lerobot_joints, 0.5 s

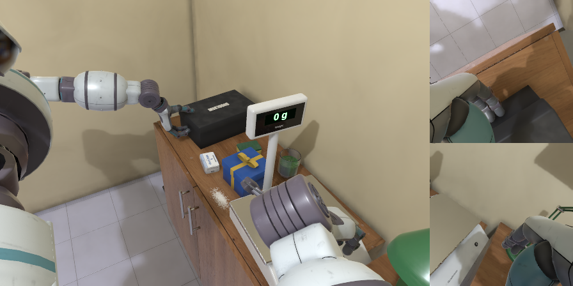R joints 88 66 -72 140 -129 85 -108, 536 -205 1101, 0 0 -100, 100 0 0, 119, tips 21 -14 152, 30 130 154, 6 130 155. L joints -5 73 5 105 58 -49 -157, 608 643 902, 92 8 -37, 37 3 93, 68, tips 21 -14 153, 30 -102 155, 6 -103 154. Torso joints 525. Camera 220 -412 1644, 35 71 -62, 89 -45 -1
{"right_j1.pos": 88.1, "right_j2.pos": 65.9, "right_j3.pos": -72.1, "right_j4.pos": 140.0, "right_j5.pos": -129.0, "right_j6.pos": 84.9, "right_j7.pos": -107.7, "right_grip.pos": 100, "right_thumb_x.pos": 21.3, "right_thumb_y.pos": -13.6, "right_thumb_z.pos": 151.9, "right_index_x.pos": 29.9, "right_index_y.pos": 129.6, "right_index_z.pos": 153.6, "right_middle_x.pos": 5.7, "right_middle_y.pos": 130.3, "right_middle_z.pos": 154.5, "left_j1.pos": -4.8, "left_j2.pos": 72.8, "left_j3.pos": 4.9, "left_j4.pos": 104.6, "left_j5.pos": 57.6, "left_j6.pos": -49.1, "left_j7.pos": -156.7, "left_grip.pos": 57, "left_thumb_x.pos": 21.2, "left_thumb_y.pos": -13.8, "left_thumb_z.pos": 153.2, "left_index_x.pos": 29.8, "left_index_y.pos": -101.9, "left_index_z.pos": 154.7, "left_middle_x.pos": 5.9, "left_middle_y.pos": -102.6, "left_middle_z.pos": 154.5, "t1.pos": 525.1}

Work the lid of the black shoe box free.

{"right_j1.pos": 88.1, "right_j2.pos": 66.0, "right_j3.pos": -72.0, "right_j4.pos": 140.1, "right_j5.pos": -129.0, "right_j6.pos": 84.9, "right_j7.pos": -107.7, "right_grip.pos": 100, "right_thumb_x.pos": 21.2, "right_thumb_y.pos": -13.5, "right_thumb_z.pos": 151.9, "right_index_x.pos": 30.0, "right_index_y.pos": 129.5, "right_index_z.pos": 153.6, "right_middle_x.pos": 5.7, "right_middle_y.pos": 130.2, "right_middle_z.pos": 154.5, "left_j1.pos": 0.1, "left_j2.pos": 74.4, "left_j3.pos": -0.6, "left_j4.pos": 103.1, "left_j5.pos": 58.6, "left_j6.pos": -48.1, "left_j7.pos": -156.1, "left_grip.pos": 57, "left_thumb_x.pos": 21.4, "left_thumb_y.pos": -13.6, "left_thumb_z.pos": 153.3, "left_index_x.pos": 29.8, "left_index_y.pos": -101.8, "left_index_z.pos": 154.9, "left_middle_x.pos": 5.9, "left_middle_y.pos": -102.5, "left_middle_z.pos": 154.5, "t1.pos": 524.8}
